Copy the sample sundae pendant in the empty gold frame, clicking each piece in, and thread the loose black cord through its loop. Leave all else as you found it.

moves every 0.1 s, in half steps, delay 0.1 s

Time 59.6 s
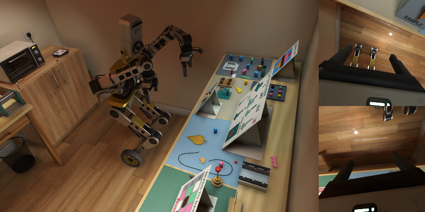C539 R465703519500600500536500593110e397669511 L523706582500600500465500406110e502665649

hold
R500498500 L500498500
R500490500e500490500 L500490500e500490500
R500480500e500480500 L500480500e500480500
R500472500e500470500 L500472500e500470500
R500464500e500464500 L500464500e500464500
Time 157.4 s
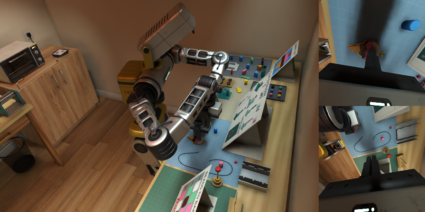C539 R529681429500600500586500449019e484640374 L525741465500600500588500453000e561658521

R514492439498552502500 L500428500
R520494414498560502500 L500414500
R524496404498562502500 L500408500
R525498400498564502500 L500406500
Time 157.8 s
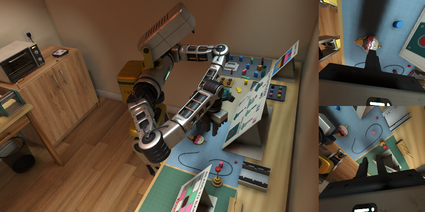C539 R532680415498600499559500419024e479641372 L525724465500600500588500453000e562649523

R526498406498564502500e482500495 L500406500e495442510
R524502438498564504500e498494500 L500414500
R524506476498566504500 L500424500
R527510512498566502500 L500444500
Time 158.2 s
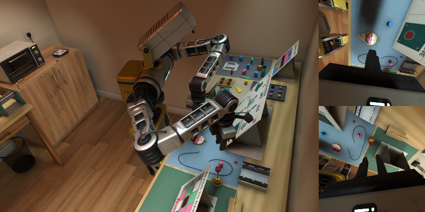C539 R538680398495600500513501401024e475641371 L525704465500600500588500453000e562637526

R524514536498564502500 L500466500
R525524544500564504500 L500484500
R529534546500566502500
R537556540500566502500
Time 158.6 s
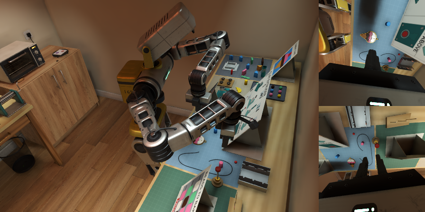C539 R543684406493600503464500407024e482641373 L525697465500600500588500453000e561633527

R542578535502564502500e541514513
R542590531502558502500
R536592528502548502500
R528596528502536500500
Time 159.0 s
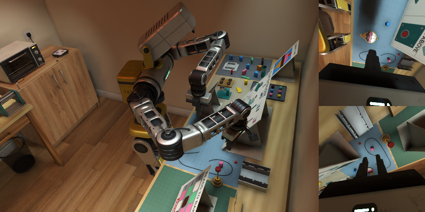C539 R552701413493600506426500432024e491644376 L525697465500600500588500453000e561633527

R522598529500528500500
R518598531500524500500
R518596531502522498500
R520590529502520498500
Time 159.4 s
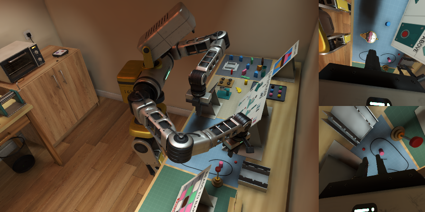C539 R557723420494599508413499450024e498653379 L525697465500600500588500453000e561633527

R522580525500518500500
R525552516500512500500
R526524506
R518508501
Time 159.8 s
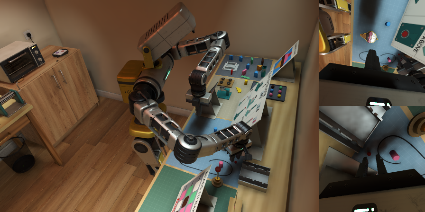C539 R562738425496599509408500460024e505661384 L525697465500600500588500453000e561633527

hold
hold
hold
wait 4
R498512498e500498500
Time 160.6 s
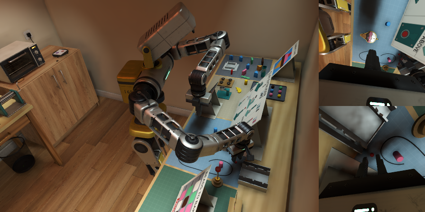C539 R564738425496599510408500460024e506662385 L525697465500600500588500453000e561633527

R498524498
R500528500
R500526500
hold
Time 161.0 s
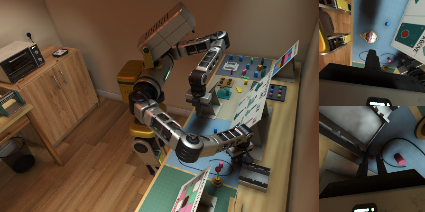C539 R563742424496599510408500460024e506663386 L525697465500600500588500453000e561633527

R500504500
hold
hold
R500500500500500500476
hold
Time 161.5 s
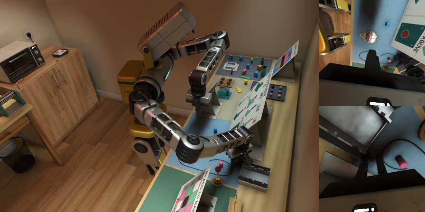C539 R563744424496599510409500460024e507664386 L525697465500600500588500453000e561633527

hold
hold
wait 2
R498486500 L502488504
R490472499500498500500 L509474513
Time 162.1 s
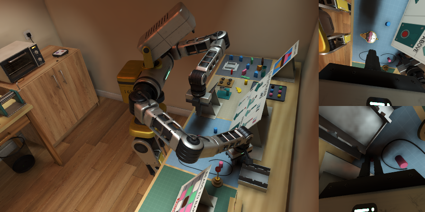C539 R563744424496599510408500460012e507664386 L525697465500600500588500453000e561633527

R470456498500492500500 L520466537
R448448497500486502500 L534466562
R434444496500482500500 L541466575
R424448495500480500500 L545464581
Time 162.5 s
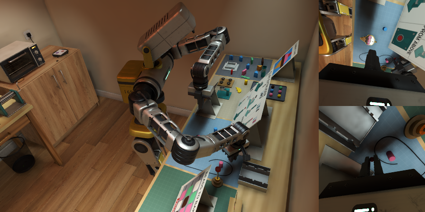C539 R557735424496599509411500454012e501659382 L530691473500600500588500453000e563630537

R413460494500478502500 L546466583
R408474496500478502500 L548470585
R404488502500478502500 L548474585
R409496516500476502500e451490483 L548480587
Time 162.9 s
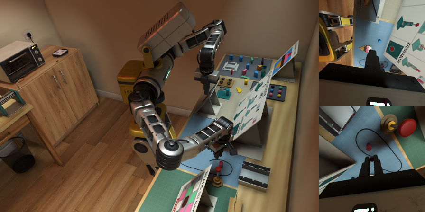C539 R538726423495600508419500441012e487655374 L540683492500600499588500453000e563630560

R435500546500474502500e494496498 L550486587e471512600
R467502576500474502500e543506513 L550492587
R492506591500476502500e578510529 L548496583
R508510594500478500500e593512542 L543500575
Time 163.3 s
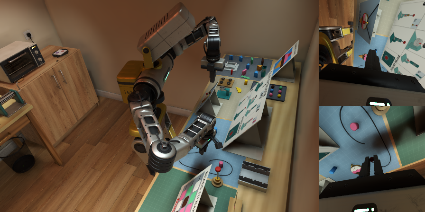C539 R524726432492599507432500426012e485655373 L550680511500600499588500453000e557633583

R514522593500478500500e596514550 L532502554
R516534587502480500500 L518500535
R513540577502482500500 L509500515
R510542565500484498500
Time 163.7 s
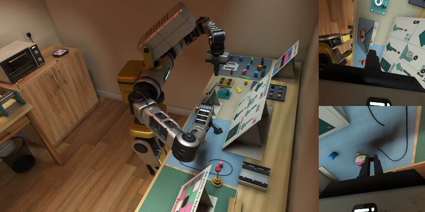C539 R526730453491599505446499416012e506658384 L557680524500600500588500453000e550637595

R507536542500490498500
R503528518
R500514506502498500500 L500498500
R500504502
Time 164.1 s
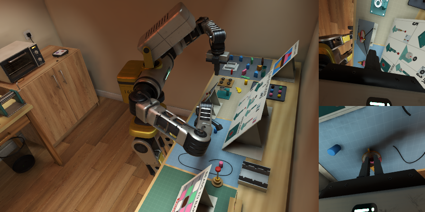C539 R528738462491599505452500412012e514664393 L558680524500600500588500453000e550637595

R500500500500500500500 L500500500
hold
R500500498
R502506500
R502512500
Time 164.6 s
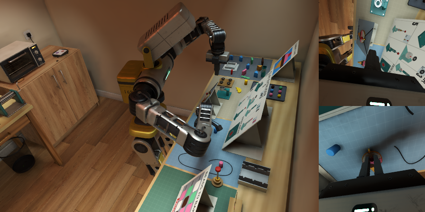C539 R528739463491599505453500412012e514665393 L558680524500600500588500453000e550637595

R500514500
R500512500
hold
hold
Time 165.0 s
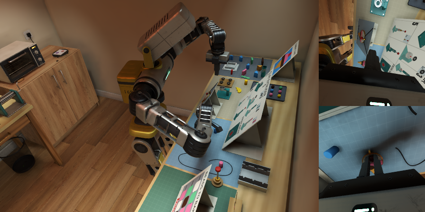C539 R528742463491599505453500412012e514666394 L558680524500600500588500453000e550637595

hold
R500500500500502500510
R500500500500500500505
R500500500500500500500
hold
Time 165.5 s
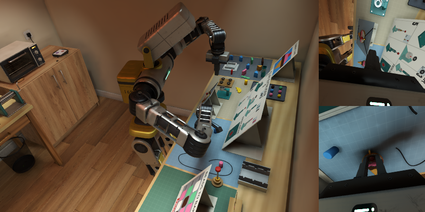C539 R528742463491599505453500412017e514666394 L558680524500600500588500453000e550637595

hold
R500492500
R500484500
R500484500496500494500
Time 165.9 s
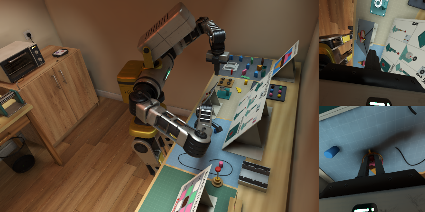C539 R528741463491599505452500412017e514666393 L558680524500600500588500453000e550637595

R500488500493500488500
R498492502493500488500
R498496502495500490500
R500500500498500494500
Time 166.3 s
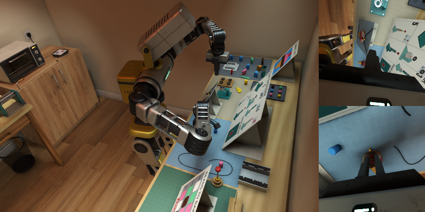C539 R528738463498600501452500412017e515664394 L558680524500600500588500453000e550637595

hold
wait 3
R500500500500500500483
hold
hold
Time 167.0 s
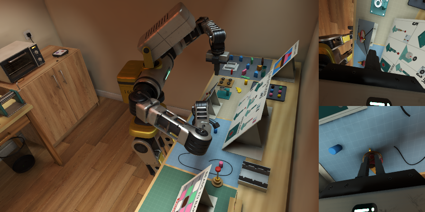C539 R528738463500600500452500412015e515664394 L558680524500600500588500453000e550637595

hold
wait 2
R500504500
R500510500
R500516500
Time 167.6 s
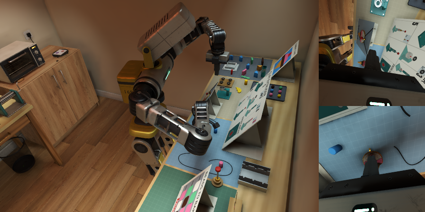C539 R528739463500600500452500412000e515664394 L558680524500600500588500453000e550637595

R500518500
R500522500e502506504
R500530500
R500532500
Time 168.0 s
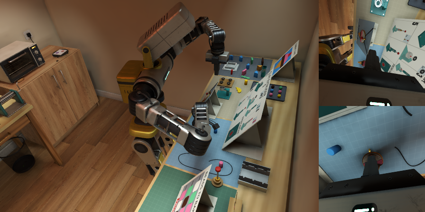C539 R528740463501600500452500412000e515665395 L557680524500600500588500453000e550637595

hold
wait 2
R500528500
R500520500
R500514500
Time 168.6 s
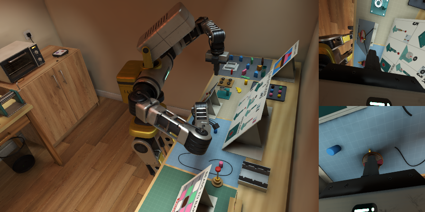C539 R528740463501600500452500412000e516665395 L557680524500600500588500453000e550637595

R500506500
R500502500
hold
hold
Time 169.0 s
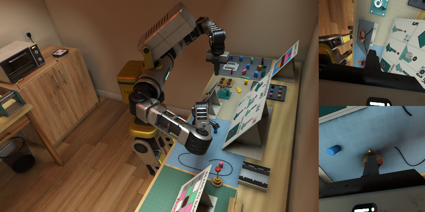C539 R528740463500600500452500412000e515665395 L558680524500600500588500453000e550637595

R498492498500498500516
R494480494500496500500
R483472481500480500500
R470472466500462500500
R457480455500452500500
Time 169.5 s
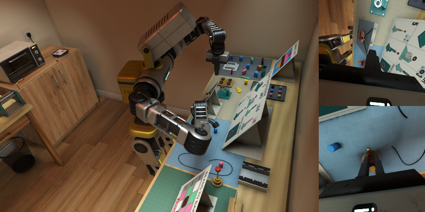C539 R526736461500600500459500409016e514662392 L558680524500600500588500453000e550637595

R448494447500450500500e449476455
R448510447500464500500
R457520455500480500500
R472524472
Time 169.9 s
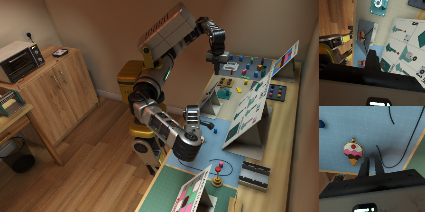C539 R515734450500600500491500400016e503658382 L558680524500600500588500453000e550637595

R487522487
R498514496
R500506500500500500500
hold
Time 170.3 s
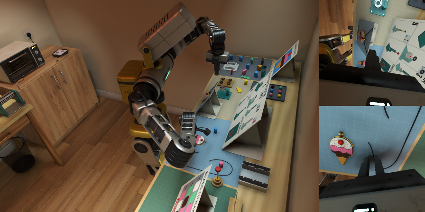C539 R512739446500600500494500400016e498660379 L558680524500600500588500453000e550637595

R500500500
hold
R504508498500498500500
R508516493500496500500
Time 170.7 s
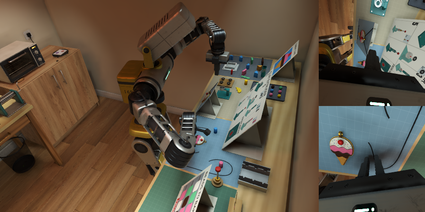C539 R512739446500600500495500400016e498660379 L558680524500600500588500453000e550637595

R508520493
R508520493500498500500
R504518498
R502516500500498500500
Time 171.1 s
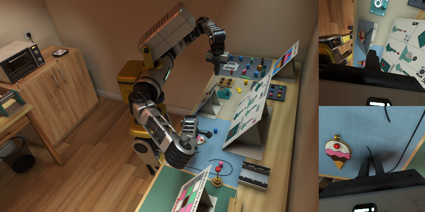C539 R513743445500600500497500400016e497661379 L558680524500600500588500453000e550637595

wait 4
R500502500
hold
hold
R500502500500500500484
hold
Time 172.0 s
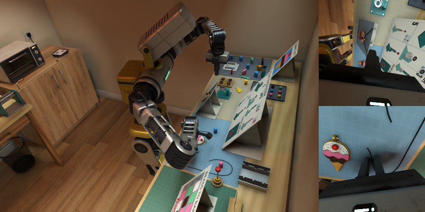C539 R513745445500600500498500400016e498662380 L558680524500600500588500453000e550637595

hold
hold
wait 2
R500494500500492500500
R500486500500480500500e508480503
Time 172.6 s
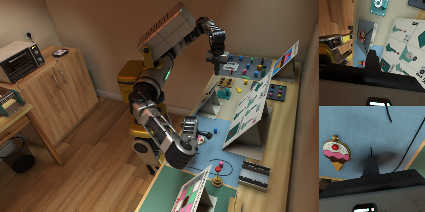C539 R513745445500600500498500400000e498662380 L558680524500600500588500453000e550637595

R504474496500462500500e504470500
R505468492500448500500e498464496
R507474487500442500500
R511484485500438500500
